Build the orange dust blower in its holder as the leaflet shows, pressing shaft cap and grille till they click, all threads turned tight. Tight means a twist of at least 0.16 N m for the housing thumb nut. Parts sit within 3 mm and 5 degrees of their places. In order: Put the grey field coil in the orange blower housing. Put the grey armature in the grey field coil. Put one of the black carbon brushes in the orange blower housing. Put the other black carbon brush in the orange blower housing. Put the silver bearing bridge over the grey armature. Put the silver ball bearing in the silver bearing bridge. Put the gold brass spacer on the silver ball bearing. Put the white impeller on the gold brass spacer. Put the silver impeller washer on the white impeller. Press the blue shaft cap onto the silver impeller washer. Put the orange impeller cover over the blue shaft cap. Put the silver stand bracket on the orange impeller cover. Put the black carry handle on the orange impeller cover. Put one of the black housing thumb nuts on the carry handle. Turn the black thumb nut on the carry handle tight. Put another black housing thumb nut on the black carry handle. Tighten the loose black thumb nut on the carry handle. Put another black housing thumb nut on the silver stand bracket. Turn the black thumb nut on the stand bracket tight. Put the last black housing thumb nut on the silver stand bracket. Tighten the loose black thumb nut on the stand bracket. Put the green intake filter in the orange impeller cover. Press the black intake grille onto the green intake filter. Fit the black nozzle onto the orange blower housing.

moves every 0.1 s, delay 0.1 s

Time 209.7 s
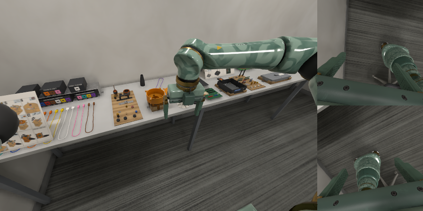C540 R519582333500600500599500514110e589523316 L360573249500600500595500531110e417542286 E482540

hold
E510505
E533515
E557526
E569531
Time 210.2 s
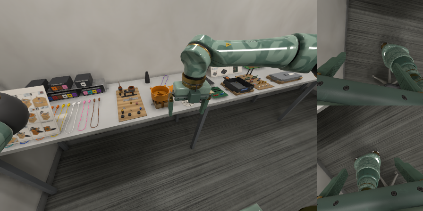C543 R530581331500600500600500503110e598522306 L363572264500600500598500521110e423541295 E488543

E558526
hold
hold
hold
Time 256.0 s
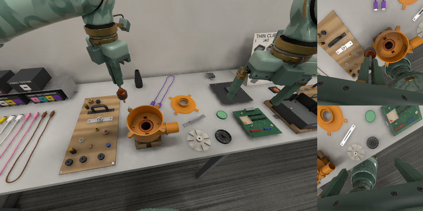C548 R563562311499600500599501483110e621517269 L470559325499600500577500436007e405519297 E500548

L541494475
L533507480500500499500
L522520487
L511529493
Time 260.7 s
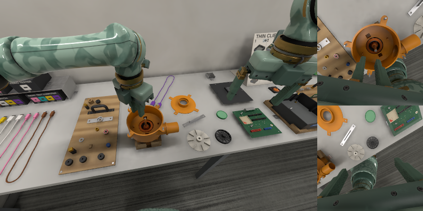C548 R563562311499600500599501483110e621517269 L477582314501600500583500445022e404530299 E500548

L463512489500481500500
L461515489500481500500
L461515489499481500503
L461516488499482501500
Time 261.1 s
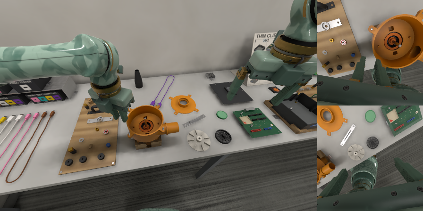C548 R563562311499600500599501483110e621517269 L461587309500600501596500471023e388533290 E500548

L460516488500482501500
L460516489500481500500
L461516489500481500500
L461516488500481501500
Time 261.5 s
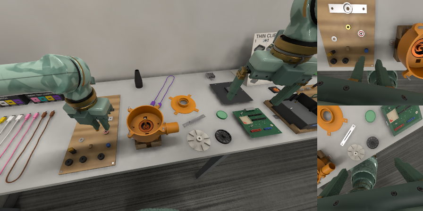C548 R563562311499600500599501483110e621517269 L444594305501600500600499499025e375537276 E500548

L460516488500481501500
L460517489499482501500
L460516489499482500503
L462515489500482500500
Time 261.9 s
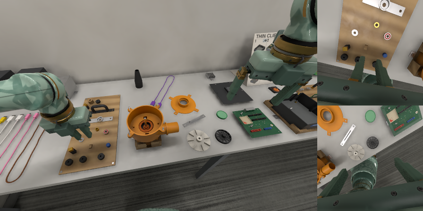C548 R563562311499600500599501483110e621517269 L427602300500600500596500526025e365540259 E500548

L466514489500484501500
L473511492500487501500
L482507495500492501500
hold
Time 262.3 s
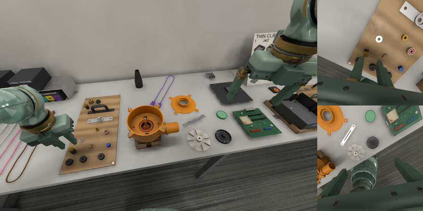C548 R563562311499600500599501483110e621517269 L414607296500600500588500547028e361542247 E500548

L498500499500499500500
L500499500
hold
hold
